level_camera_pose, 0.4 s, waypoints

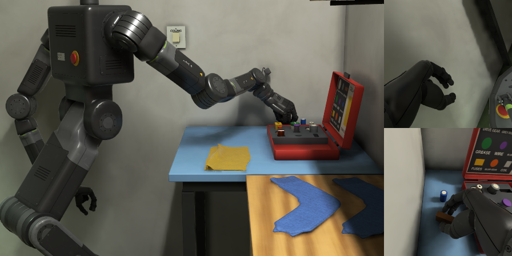R 354 443 2054, 18 89 42, 88 5 -47, 22, tips 15 28 125, 24 65 125, 7 66 125, -10 40 66, -21 39 60. L -434 787 2050, 18 96 21, -63 28 -72, 16, tips 15 -31 124, 23 -62 125, 7 -63 125, -10 -40 66, -21 -39 59. Base. Camera 1274, -1 22 98, 100 2 0
R588611764518589542588505453022t500500500i500500500m500500500r500500500l500500500 L391697763518596521437528428016t500500500i500500500m500500500r500500500l500500500 B500500500

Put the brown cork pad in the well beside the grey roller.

R588611764518589542588505453000t500509500i500492500m500492500l500501499 L391697763518596521437528428017t500500501i500500499m500499500
